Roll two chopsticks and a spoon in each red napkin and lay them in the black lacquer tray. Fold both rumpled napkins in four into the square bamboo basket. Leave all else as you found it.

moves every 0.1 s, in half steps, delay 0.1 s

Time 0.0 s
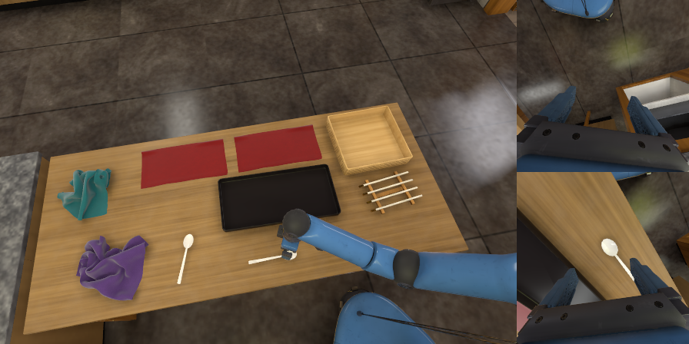C563 R520751313500600500471500404094e594703284 L494745181500600500471500404094e570709170

hold
B501501498
B504505493
L500500500 B507509486
B511514478
B514518471
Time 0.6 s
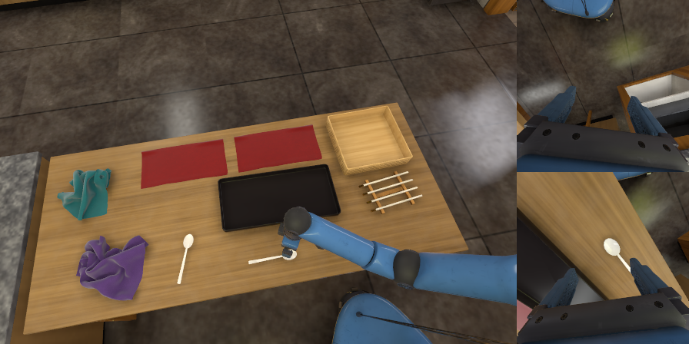C563 R521751315500600500467500406094e593703284 L489745184500600500467500406094e565709170

B518522465
B521526459
B525530453
B527532448
B530535443
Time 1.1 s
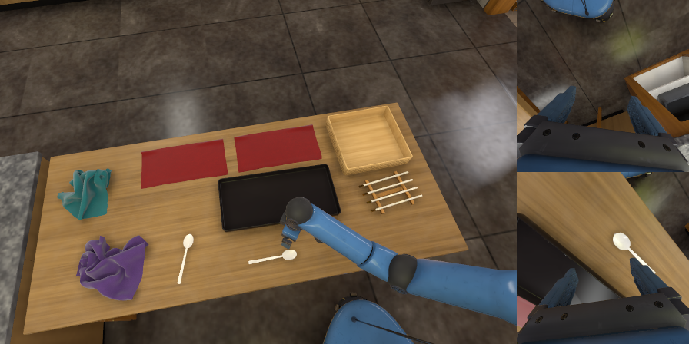C563 R523751324500600500452500412094e589703281 L471745200500600500452500412094e543709173

B532538439
B534540435
B536541433
B537542430
B538543429
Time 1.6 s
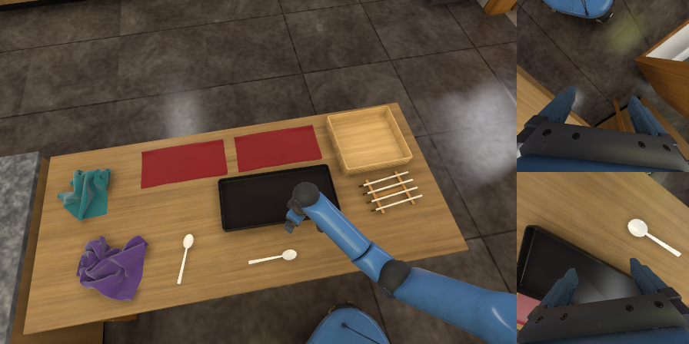C563 R528751334500600500433500425094e584703278 L450745225500600500434500425094e518709182

B538543429
B538543429
B537543429
B536543431
B535541433
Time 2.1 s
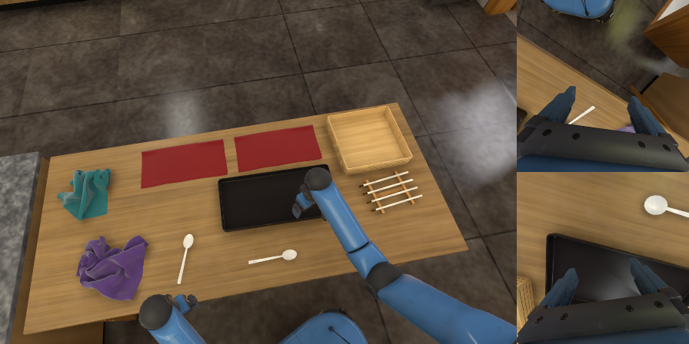C563 R538751346500600500416500446094e577703277 L433746262500600500416500446094e487709202

B534539436
B532536441
B529534445
B526531449
B522528455
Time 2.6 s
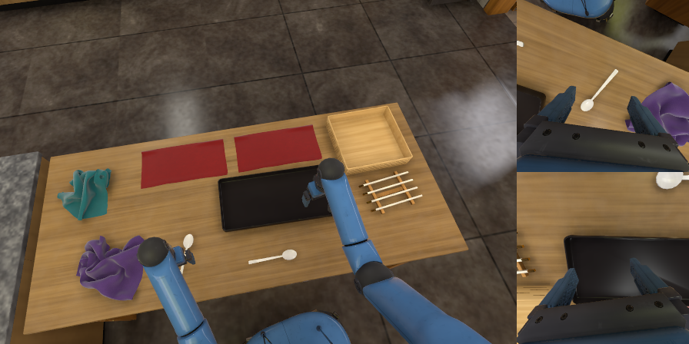C563 R550751354500600500405500469094e569703277 L427746298500600500405500468094e462709230

B519524462
B516520468
R502498498 B513516474
B510512481
B506508488
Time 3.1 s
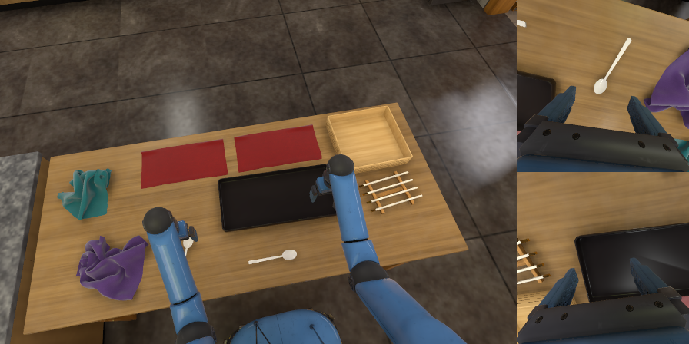C563 R555751356500600500402500480094e566703277 L427746315500600500402500479094e454709243

hold
hold
hold
hold
hold
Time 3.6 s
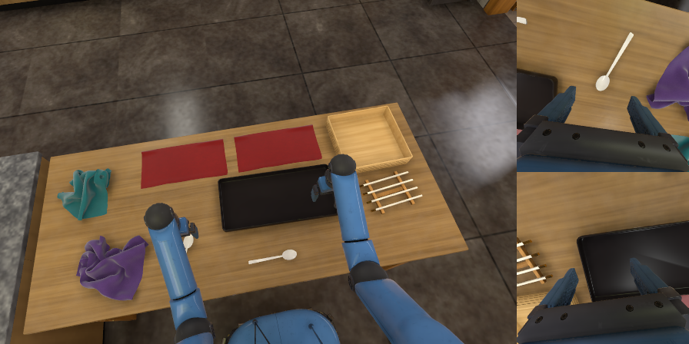C563 R556751356500600500402500481094e566703277 L428745316500600500402500480094e454709244

hold
R494502496500496500460 L498502500500502500460
R488502486500490500460 L500504496500502500460
R478504476500480500460 L500506492500504500460
R470506470500472500500 L498510492500506500460
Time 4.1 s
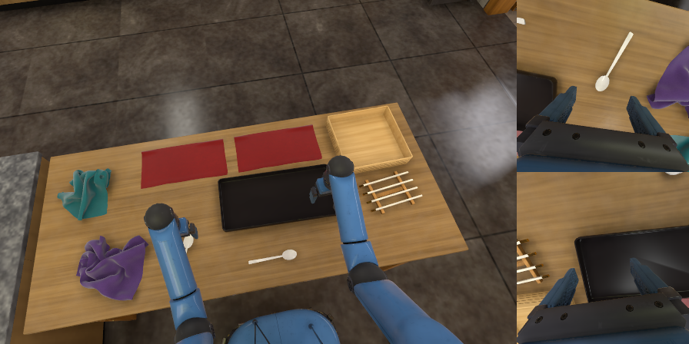C563 R553752353500600500404500472087e565704275 L427747315500600500402500482077e454709243

R466508466500470500460 L498512492500506500465
R462510464500468500470 L498514492500506500500
R462510464500468500500 L498514494500508500500
R462510462500468500500 L498514492500508500500
R462510462500468500500 L498512490500508500500
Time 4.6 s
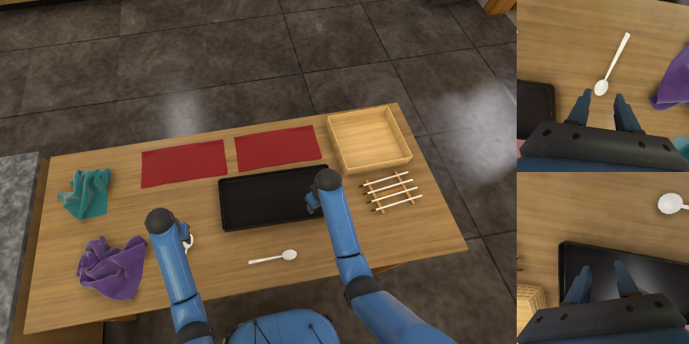C563 R543754343500600500417500445043e563708267 L427750313500600500401500489042e454710241

R464510462500468500500 L498512490500506500500
R464510464498466500500 L498512492500506500500
R462510464498466500500 L498514492500508500500
R462510464500468500500 L498514492500508500500
R462510464500468502500 L498514492500506500500
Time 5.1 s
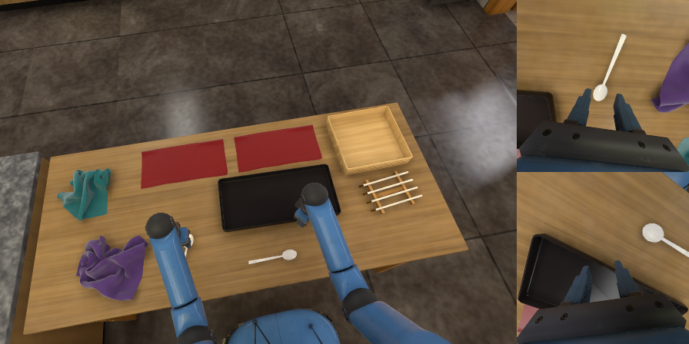C563 R534757334501600500435500424043e561710261 L426754311500600500400500495042e455711239

R464510462500468502500 L498514492500506500500
R464510464500468500500 L498514492500508500500
R462510464500468500500 L498512492500508500500
R462510464500468500500 L498512492500508500500
R462508464500468500500 L498514492500508500500
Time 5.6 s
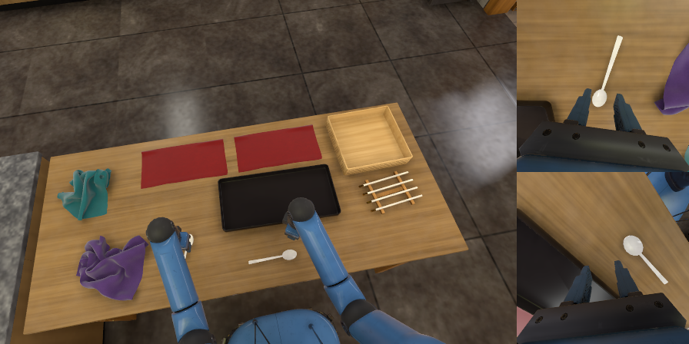C563 R524760324500600500462500408043e560712254 L426758309500600500400500502042e455711237

R462510464500466500500 L500514492500506500500
R464510464500466500500 L500514490500506500500
R464510464498468502500 L498512490500508500500
R462510462498468502500 L498512492500508500500
R462510462500468500500 L498514494500506500500
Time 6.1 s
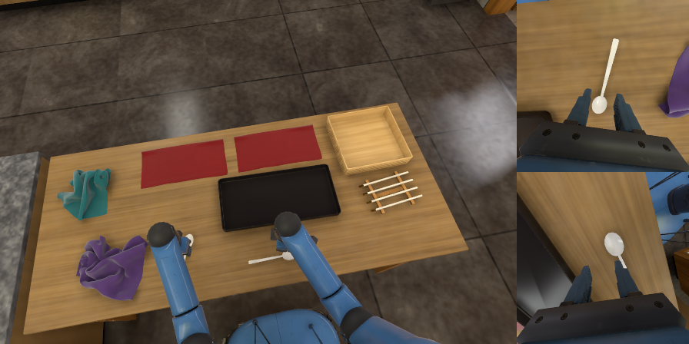C563 R514762314500600500492500400043e559713249 L425761307500600500400500509042e456712234

R464508466500470500500 L498514492500506500500
R468508468500472500500 L498512492500506500500
R476506476500478500500 L498508494500506500500
R484504484500486500500 L500504496
L500502498
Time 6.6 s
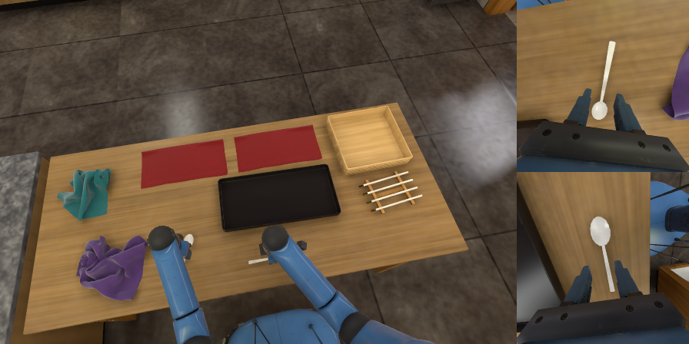C563 R505765305501600500519500402043e558714246 L425765305500600499401500514042e456713232

R498500498500498502500
hold
hold
R502506500 L500504500
R502512498 L500512500
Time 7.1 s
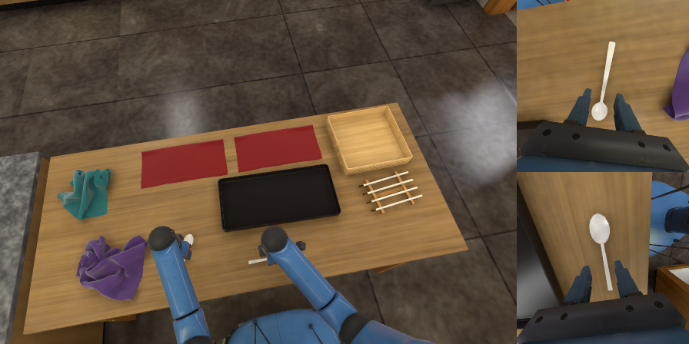C563 R505765305500600500519501402043e558714246 L425765305500600499401500514042e456713232

R502522498 L500522500502498500500
R502530498500502500500 L500530500
R504534498 L500534498500498500500
R504532500500502500500 L500532500
R504524500 L500524500500498500500
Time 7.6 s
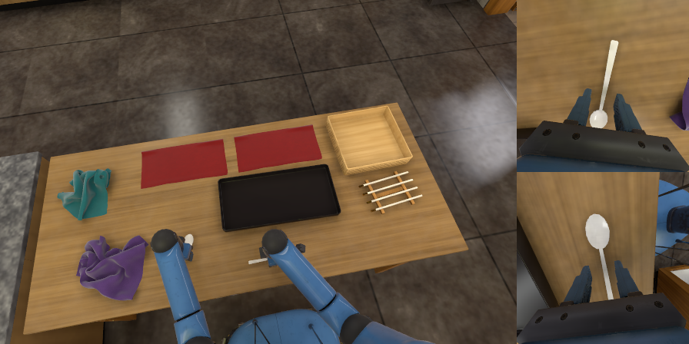C563 R506772305500600500518500402043e559714245 L425772305500600500401500513042e457713232

R502514498 L500514500
R502506498 L500506500
hold
R500500500
hold
R500498500500500500496 L500500500500500500496
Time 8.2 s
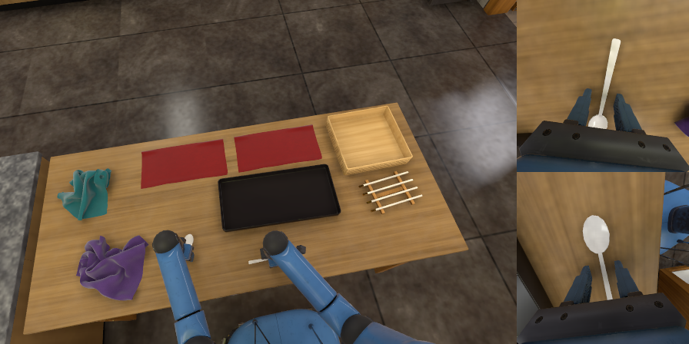C563 R506775305500600500518500402043e559714245 L425775305500600500401500512042e456713232

R500498500
hold
hold
R500500500500500500496 L500498500500500500496
hold
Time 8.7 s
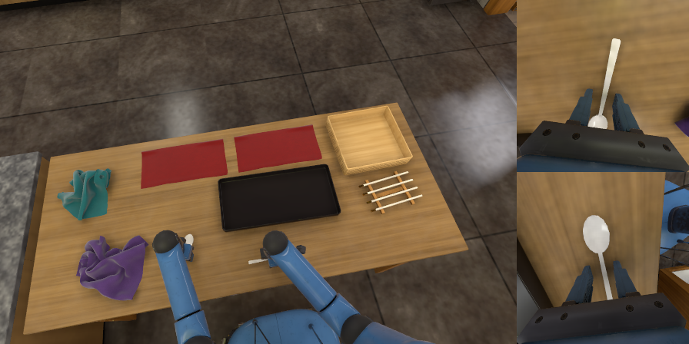C563 R506775305500600500518500402034e559714245 L425775305500600500401500512034e456713232

R500500500500500500496 L500500500500500500496
hold
R500498500500500500496 L500500498500500500496
hold
R500500500500500500496 L502498500500500500496
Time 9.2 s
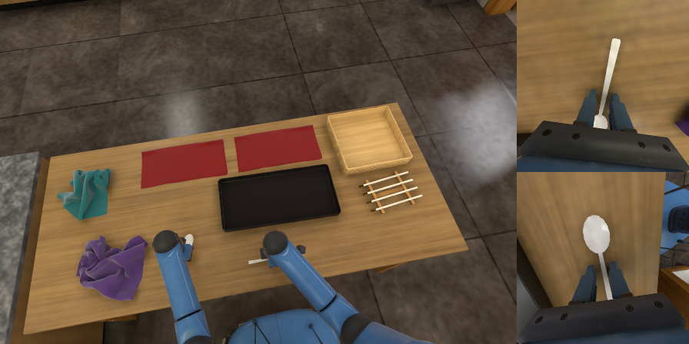C563 R506775305500600500518500402026e559714245 L425775305500600500401500512026e456713232

hold
R500500500500500500496 L500500500500500500496
hold
R500498500500500500496 L500500500500500500496
hold
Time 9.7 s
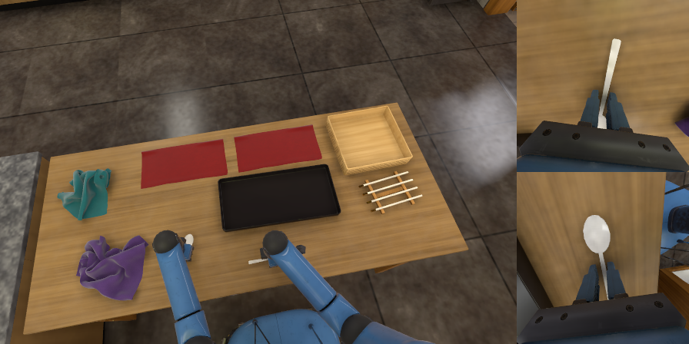C563 R506775305500600500518500402014e559714245 L425775305500600500401500512014e457713232

R500500498500500500496 L500498500500500500496
hold
R500500500500500500497 L500500500500500500497
hold
hold
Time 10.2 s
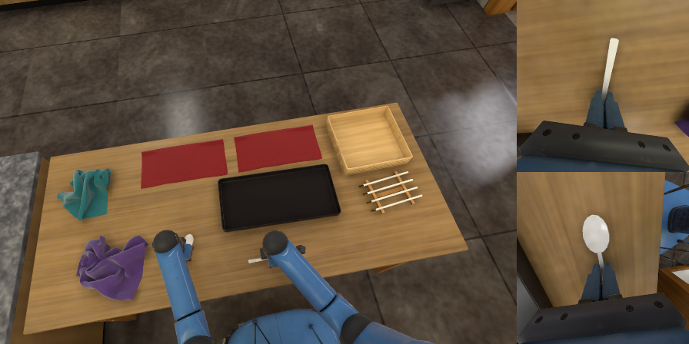C563 R506775305500600500518500402007e559714245 L425775305500600500401500512007e456713232

R500500500500500500497
L500500498500500500497
hold
L500500500
R500498500 L500498500
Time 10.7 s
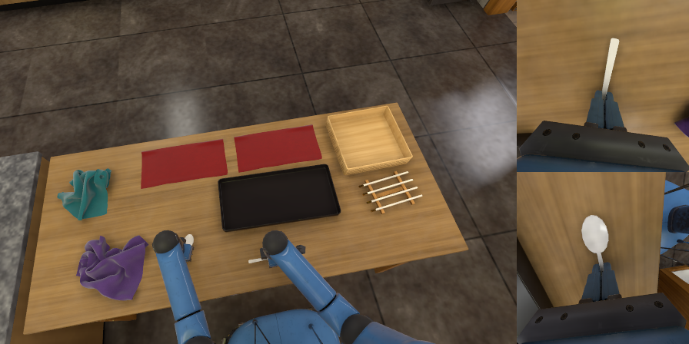C563 R506775305500600500518500402007e559714245 L425775305500600500401500512007e457713232

R500488500 L500488500
R502474500 L500476500
R504458500 L504458498500502500500
R508448500 L508446496500504500500
R522452502 L516452494500512500500
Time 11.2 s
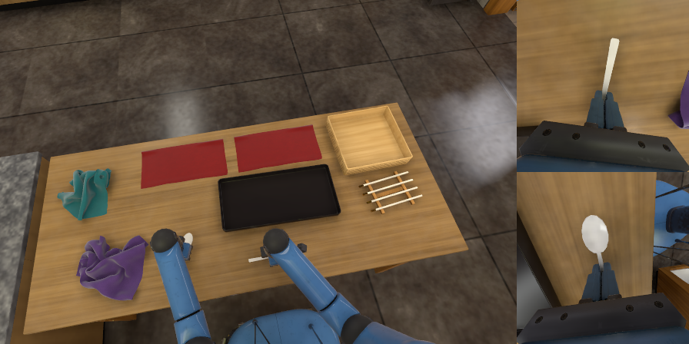C563 R507768305500600500518500402007e559714245 L425768305500600500401500513007e457713232

R536466506 L524466494500522500500
R546478508 L532478494500528500500
R550486509 L536486492500530500500
R554490511 L536490492500532500500
R554488511 L538490492500532500500
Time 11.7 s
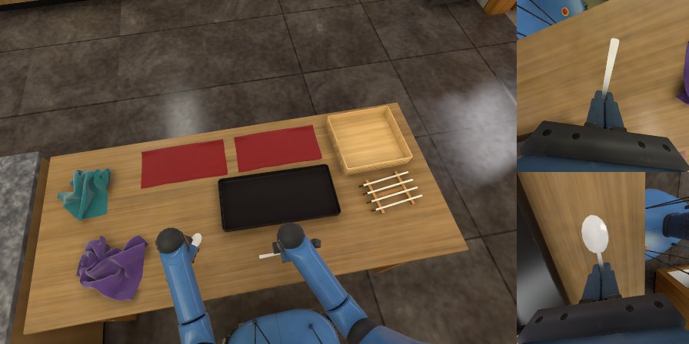C563 R519761307500600500518500402007e564715242 L434761303500600500408500539007e460714228

R554488509 L538488492500532500500
R552490511 L536488492500532500500
R554490511 L536488492500532500500
R554488511500498498500 L538488492500532500500
R554488511 L538490492498532500500
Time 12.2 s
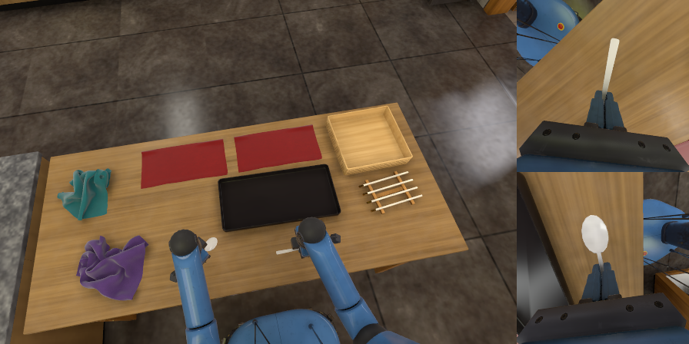C563 R534758310500600500519500402007e568716240 L444758301499600500424499565007e463715225

R554488511 L538490492498532498500
R552488511 L536488492500532498500
R552490509 L536488492500532500500
R554490509 L538488492500532500500
R554488511 L538488494500532500500
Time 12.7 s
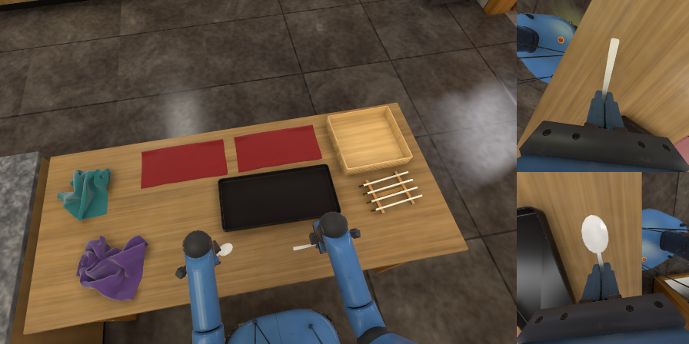C563 R549755313500600500519500402007e570716239 L455755299500600500447500585007e465715222

R554488511 L538488492500532500500
R552488511 L536490492500532498500
R550488509 L534490492500530498500
R548490508 L532490494500528500500
R536492506500498500500 L526492494500522500500
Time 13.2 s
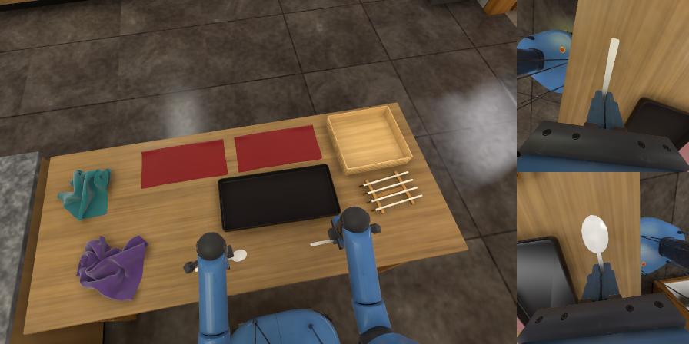C563 R563752316500600500519500402007e571716240 L464752297500600500474500597007e466716221

R522494504 L516494496500514500500
R510496502
L502498500500502498500
R500500500
hold
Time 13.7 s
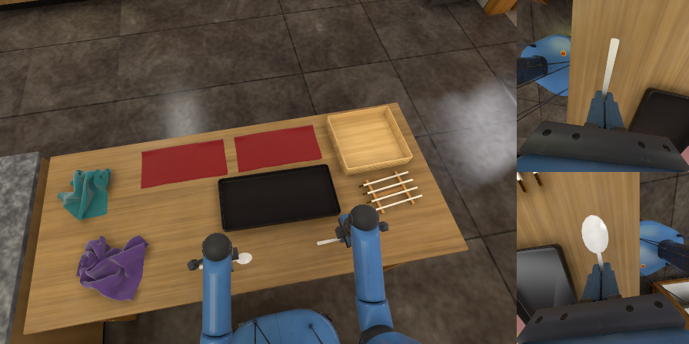C563 R566751316500600500520500402007e572716240 L467751297500600500481500598007e467716220

hold
L500500500 B499497500
B499493500
B498488500
B497483500
B496478500
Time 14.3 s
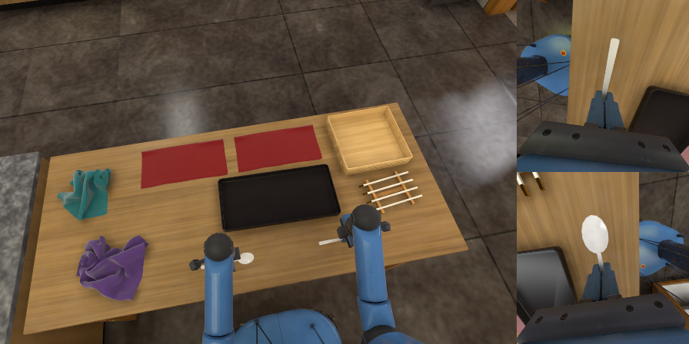C563 R569751316500600500520500402007e577716240 L470751297501600500481500598007e472716220

B496473500
B495469500
B494465500
B493461499
B493458499
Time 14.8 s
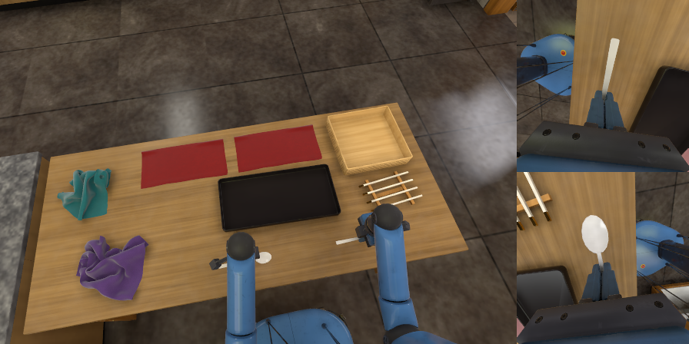C563 R586751317500600500520500402007e595716241 L487751297500600500481500598007e490716221

B493455500
B492452500
B491450500
B491447500
B491445500
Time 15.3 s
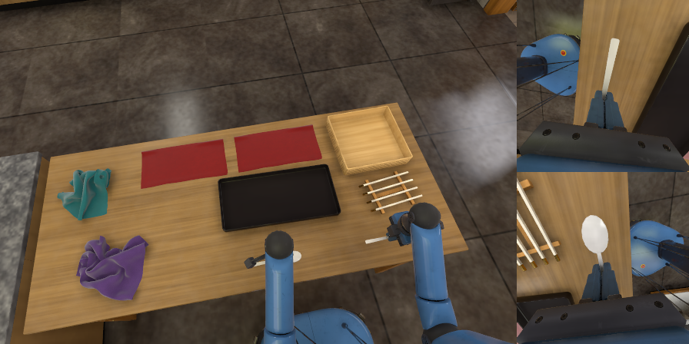C563 R610751318500600500520500402007e616716241 L511751298500600500481500598007e511716222

B491445500
B491445500
B490444499
B490444499
B491445500
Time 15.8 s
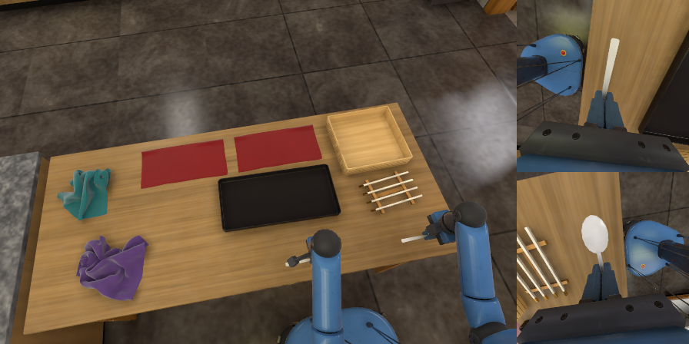C563 R644751319500600500519500402007e653716242 L545751299500600500481500598007e548716223

B492446500
B491448500
B491450500
B492452500
B493455500
